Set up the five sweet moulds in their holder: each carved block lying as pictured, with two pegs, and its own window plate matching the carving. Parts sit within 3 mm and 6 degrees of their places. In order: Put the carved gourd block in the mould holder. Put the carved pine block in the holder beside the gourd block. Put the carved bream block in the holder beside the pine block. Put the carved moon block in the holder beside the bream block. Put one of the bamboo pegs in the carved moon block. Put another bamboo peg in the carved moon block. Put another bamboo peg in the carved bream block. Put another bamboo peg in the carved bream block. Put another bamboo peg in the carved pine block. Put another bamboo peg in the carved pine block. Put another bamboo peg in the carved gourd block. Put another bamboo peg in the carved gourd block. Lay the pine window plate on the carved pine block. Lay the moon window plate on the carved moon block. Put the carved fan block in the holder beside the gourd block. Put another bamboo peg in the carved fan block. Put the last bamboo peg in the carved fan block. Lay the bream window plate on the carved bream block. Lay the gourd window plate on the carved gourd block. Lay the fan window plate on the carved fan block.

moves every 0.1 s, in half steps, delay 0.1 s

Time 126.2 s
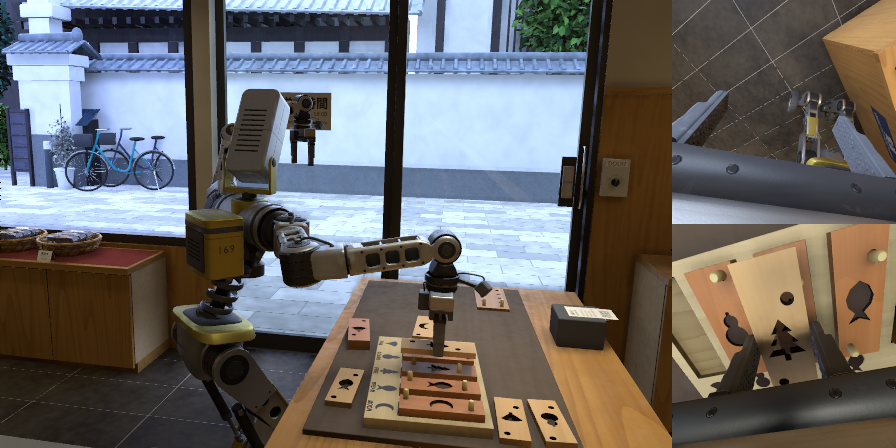C511 R552624537500600501484501401051e481581545 L470552796500600500555500416110e413528764

hold
hold
R502500502
R502502502
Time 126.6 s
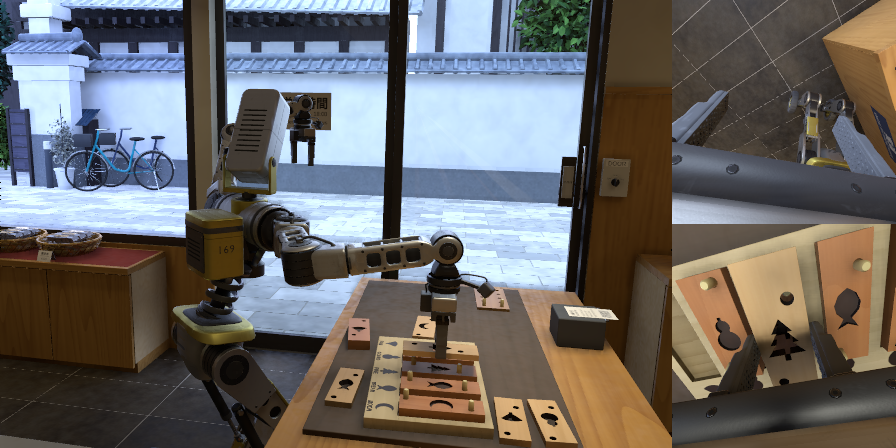C511 R553624535500600500484500401051e482580545 L470552796500600500555500416110e413528764

R500508502
R500514500500500498500
R498518498
R500520500
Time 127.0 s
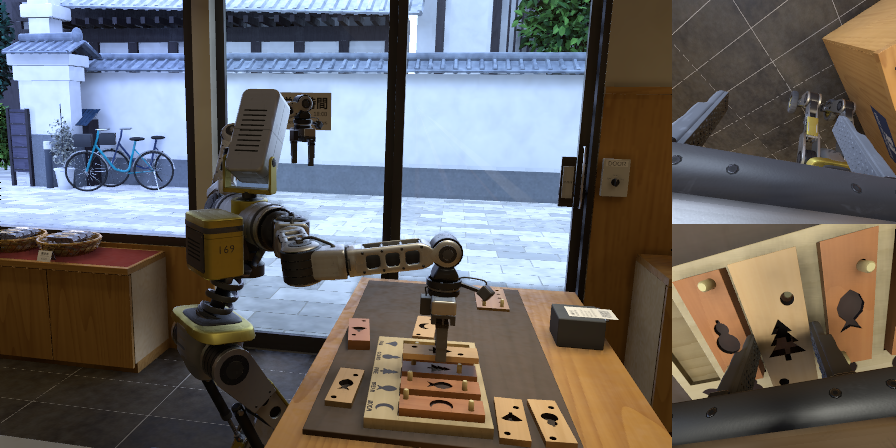C511 R553626535501600500484500401051e482580545 L470552796500600500555500416110e413528764

R500520500
R500520500
R500518500
R500518500e502510502
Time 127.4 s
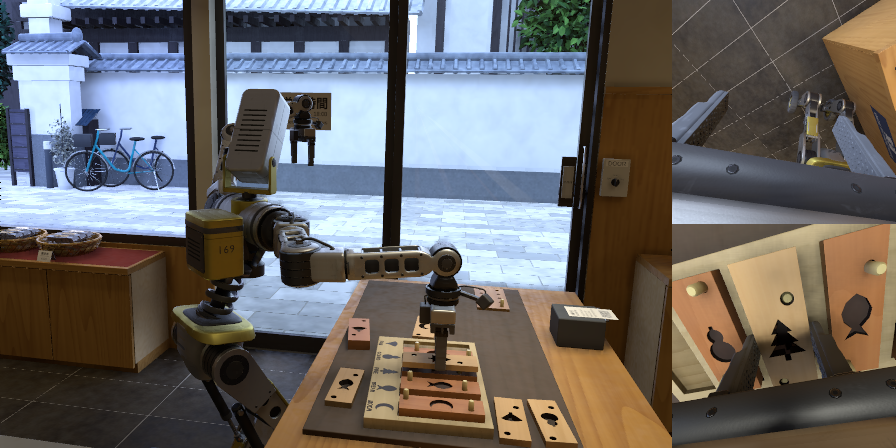C511 R553630535501600500484500401051e481581545 L470552796500600500555500416110e413528764

hold
R500504500
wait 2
R500502500500500500510
hold
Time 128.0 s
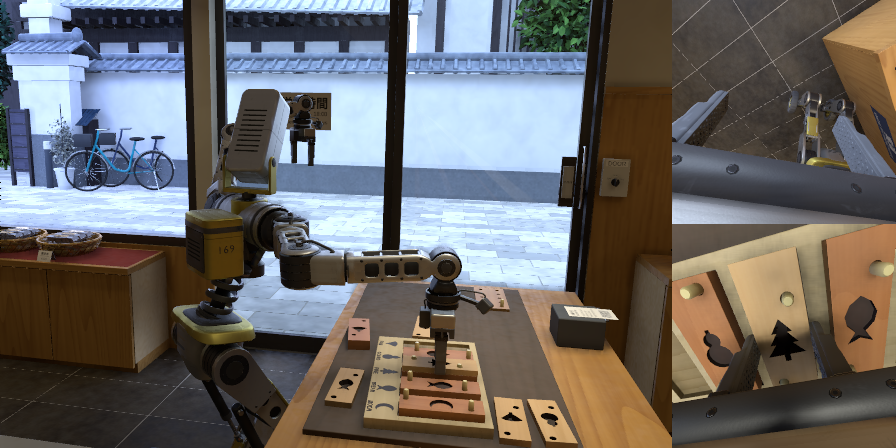C511 R553632535501600500484500401051e481582545 L470552796500600500555500416110e413528764

hold
hold
R500490500
R500474500
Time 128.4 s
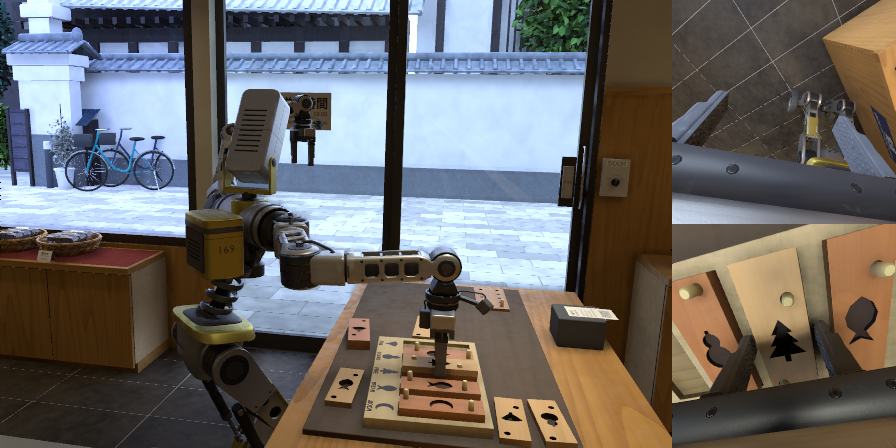C511 R553632535501600500484500401061e481582545 L470552796500600500555500416110e413528764

R501462520500488498500
R504460553501468496500
R507470584499452494500
R507486605499440492500e500510502
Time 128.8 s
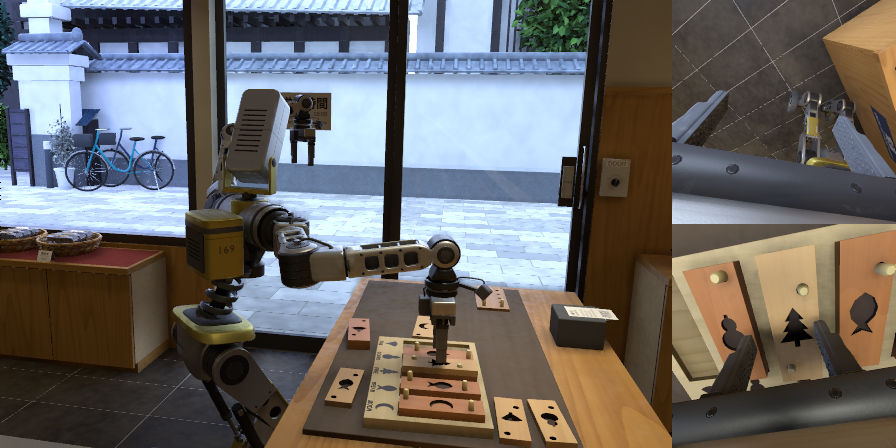C511 R553625541502600501495501400061e481581545 L470552796500600500555500416110e413528764

R508496613504434490500
R508498615506432491500
R508500617505432493500
R509500619505432493500
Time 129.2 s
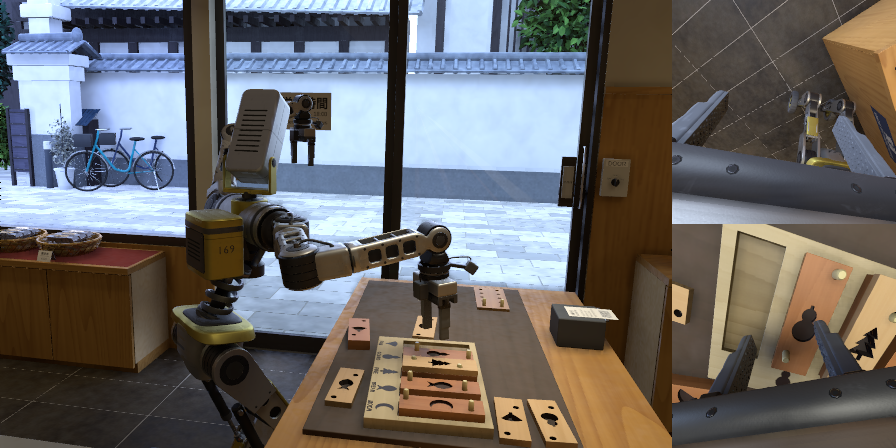C511 R555623564508600504541500409061e482582545 L470552796500600500555500416110e413528764

R507498619507434493500e539504508
R505498618509434493500e547506512
R506498612509436493500e550504514
R505498604509440495500
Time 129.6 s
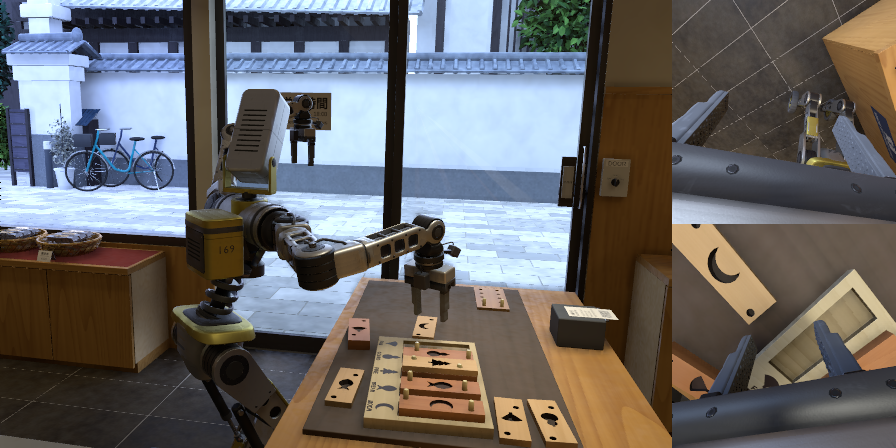C511 R556623586510599511576500435061e490582546 L470552796500600500554500416110e413528764

R503498584507452497500
R501500559506468499500
R501500533504482499500
R500500512502492500500
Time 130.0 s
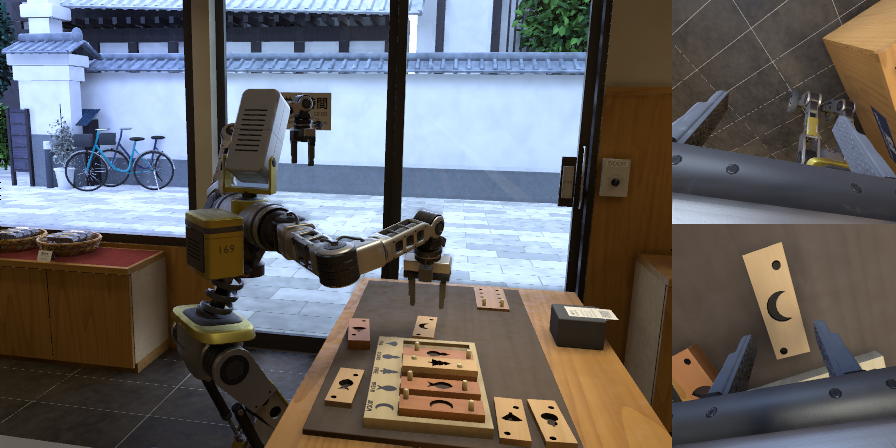C511 R557623607506598520596500470061e500582550 L470552796500600500555500416110e413528764

hold
hold
hold
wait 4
R500520502
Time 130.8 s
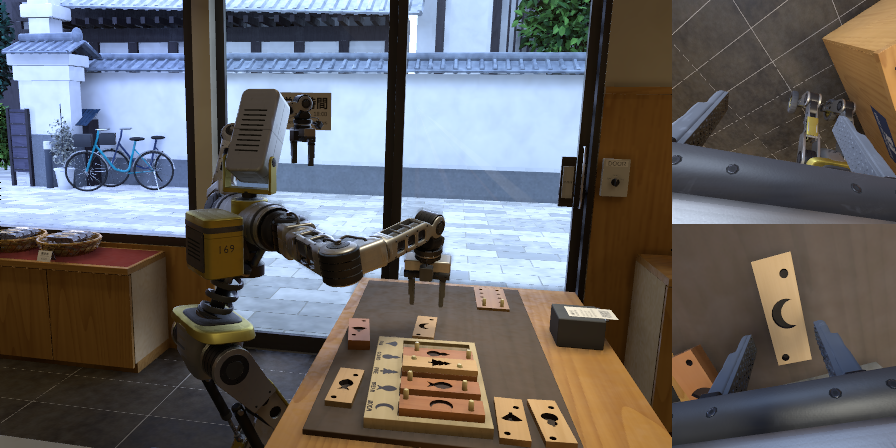C511 R557623609505598521597500476061e501582550 L470552796500600500555500416110e413528764

R501542506
R502562511
R504572515
R502562512
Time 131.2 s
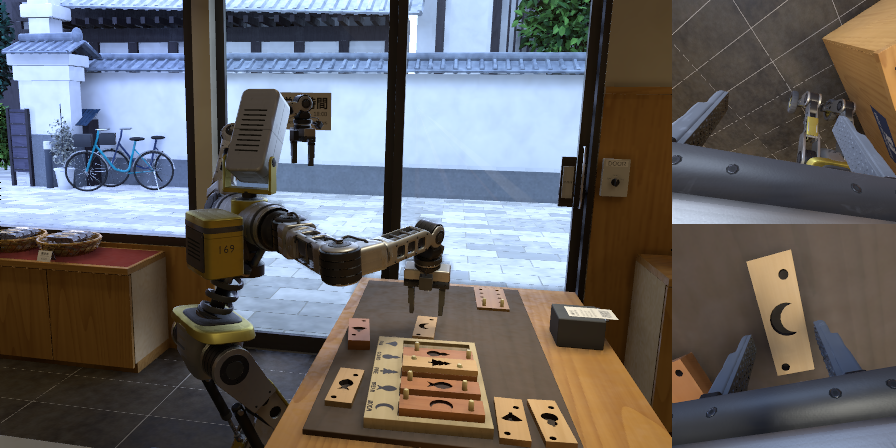C511 R557629610505598521597500476061e502581550 L470552796500600500555500416110e413528764

R501542508
R499520504
hold
hold
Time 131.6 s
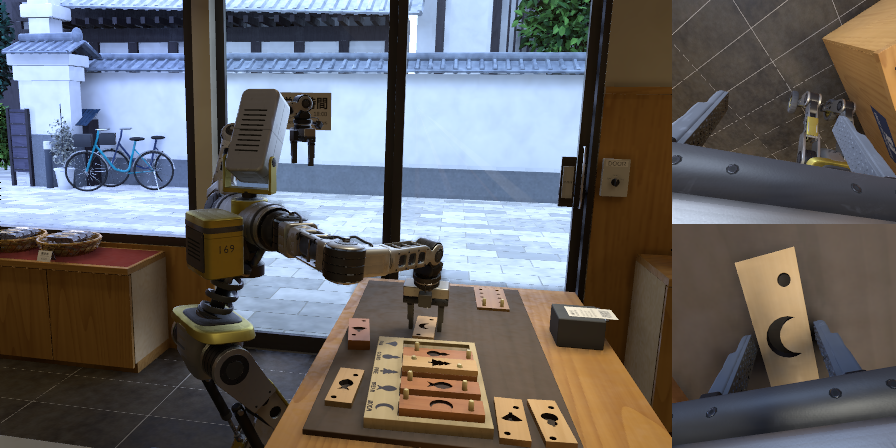C511 R558640613505598521597500476061e503581551 L470552796500600500555500416110e413528764

R502500500500500500460
R502500500500500500460
R500500500500500500460
R500500500500500500490
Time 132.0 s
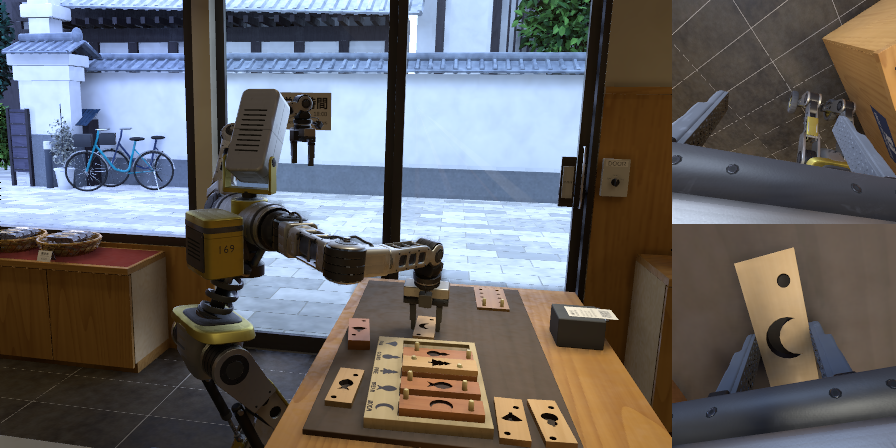C511 R558640613505598521597500476051e503581551 L470552796500600500555500416110e413528764

R500496500500500500490
R500480500500500500490
R500460498
R498434486500504500500
R498420465500512500500e475510492
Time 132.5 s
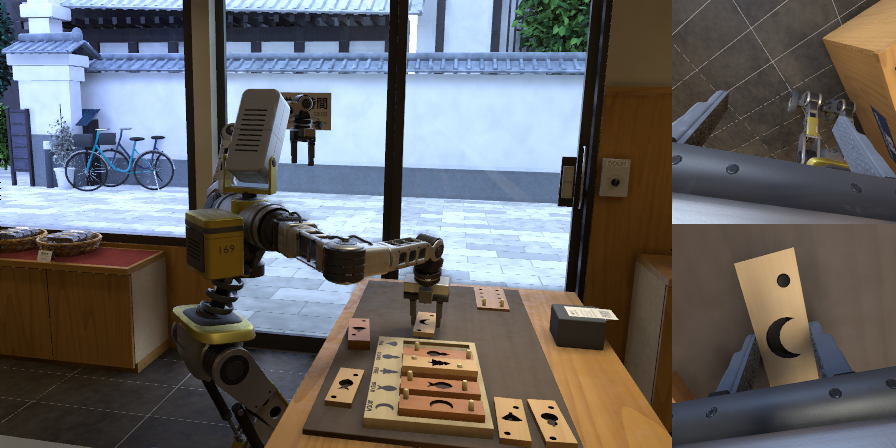C511 R558636612505598521597500476051e503581551 L470552796500600500555500416110e413528764

R493438428500526500500
R491468395500540500500
R489488377500546500500
R490498375500546500500e426510484
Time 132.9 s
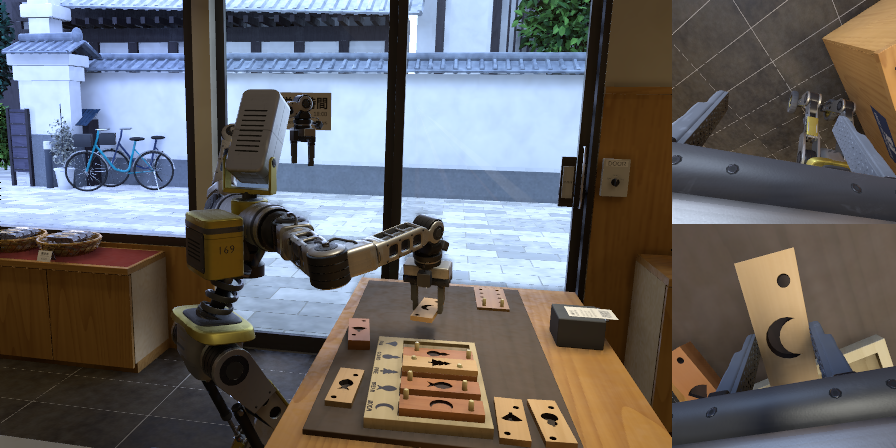C511 R557624598509597520591500458051e493583547 L470552796500600500554500416110e413528764

R490500375500546500500e433514489
R490502375498548500500
R488502372498548502500
R490500373500548500500
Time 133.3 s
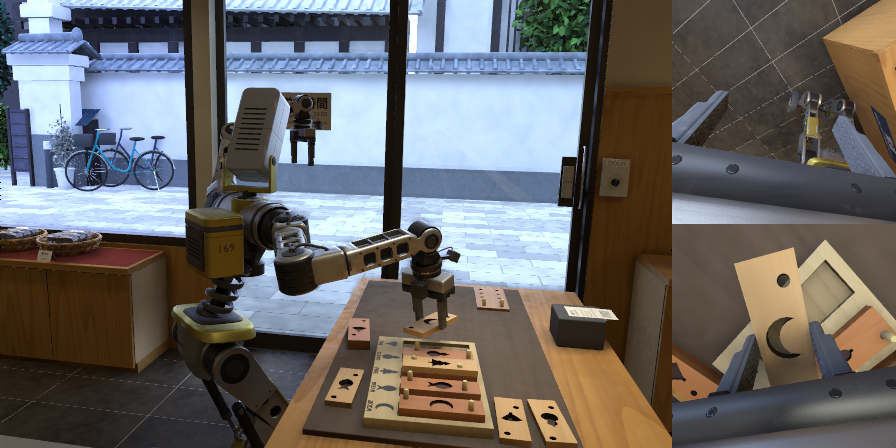C511 R554623571516597516571500430051e477584544 L470552796500600500555500416110e412527765

R490500373500546500500e468504499
R488498372498546500500e482500499
R488498374498546500500e488500500
R490500375498548500500e498492500
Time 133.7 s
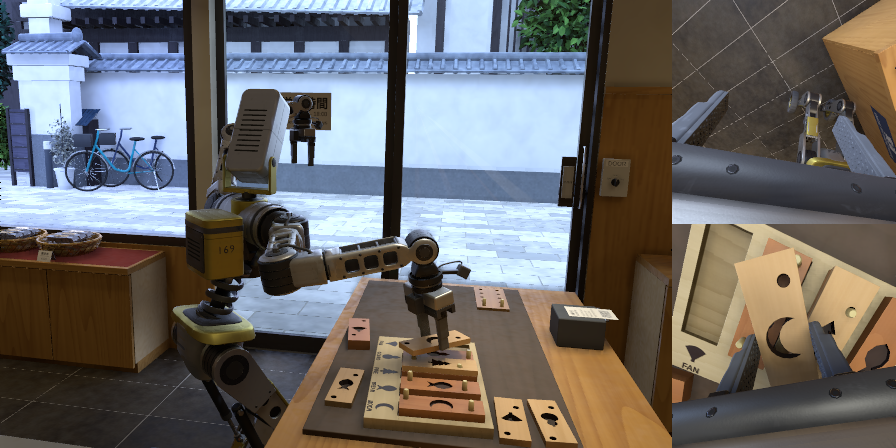C511 R552623543520598510542501409051e470584544 L470552796500600500555500416110e413528764

R490500373498548500500e510492500
R490500375498546500500e522494500
R491500383500542500500
R491500395500538500500
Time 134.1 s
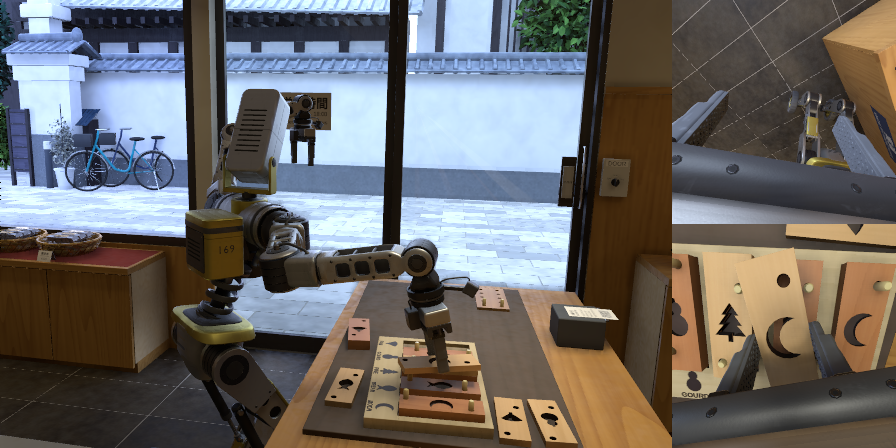C511 R549623516522598502508501400051e472583544 L470552796500600500554500416110e413528764

R494500422498530502500
R498500451498520500500
R502500478498508500500
R501498492
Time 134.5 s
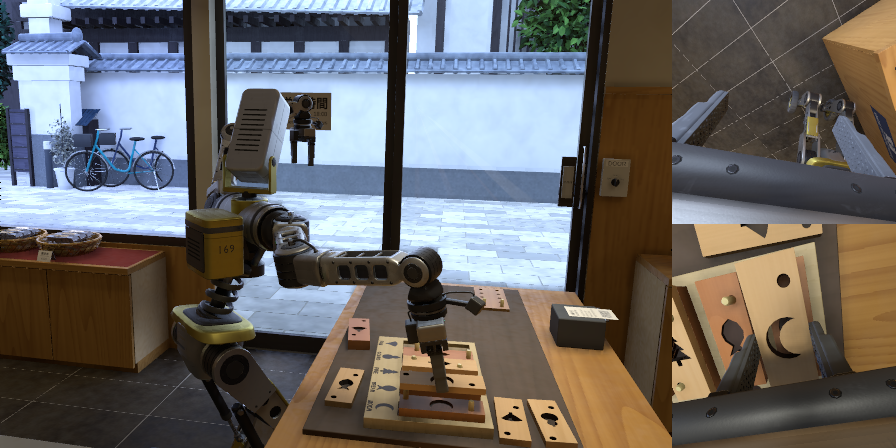C511 R547624499522598498485501401051e479581544 L470552796500600500555500416110e412528764

R502498500
hold
hold
R500506500
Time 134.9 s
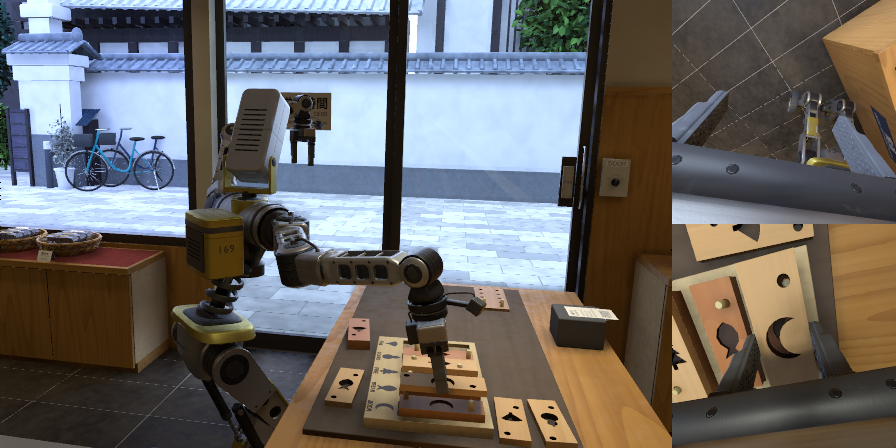C511 R547623498521598497485500401051e480580544 L470552796500600500555500416110e412528764

R500514498
R500518498
R500518500
R500520500
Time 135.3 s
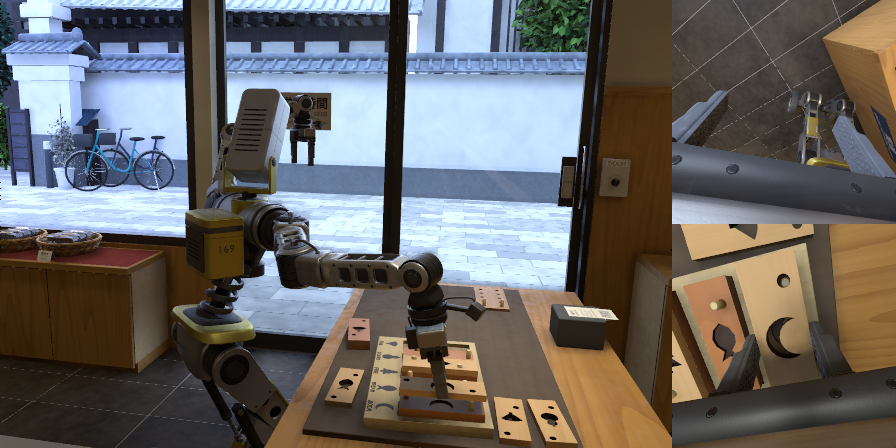C511 R547626497521598497485500401051e480581544 L470552796500600500555500416110e412528764

R500520500
R500520500
R500518500
hold
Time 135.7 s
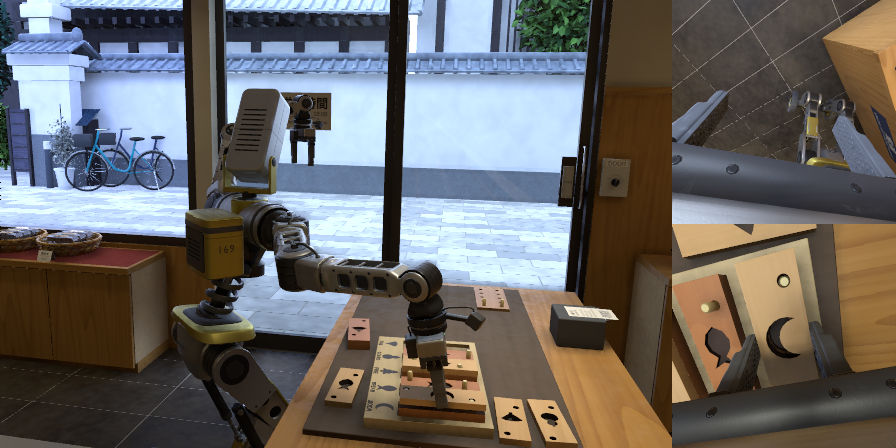C511 R547630497522598497485500401051e479583544 L470552796500600500555500416110e412528764

R500502500
R500502500500502500500
hold
hold
R500502500500500500510
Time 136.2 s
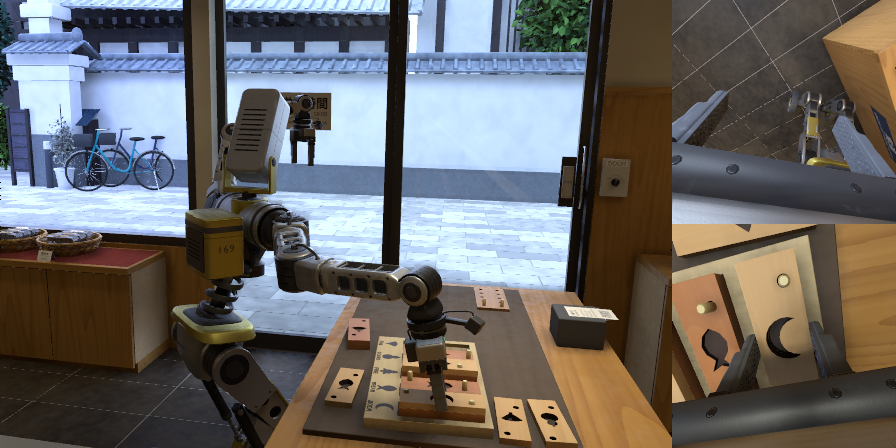C511 R547631498521598497484500401051e479583544 L470552796500600500555500416110e412528764

hold
hold
hold
R500496500
R500480500
